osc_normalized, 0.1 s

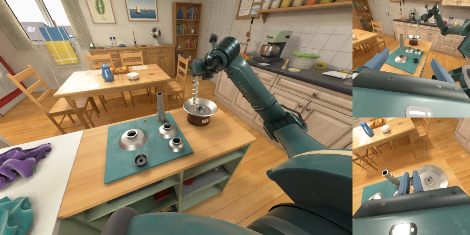R 582 -319 337, 83 -9 -55, -10 -99 1, 11. L 362 362 357, 39 -90 -17, -91 -37 -17, 110. Base. Head -22 38. Camera 109 -32 513, 73 -29 -62, -37 -93 0

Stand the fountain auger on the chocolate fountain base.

[0.061, -0.083, -0.012, 0.000, 0.000, 0.000, 1.00, 0.000, 0.000, 0.000, 0.000, 0.000, 0.000, -1.00, 0.000, 0.000, 0.000, 0.000, 0.000]
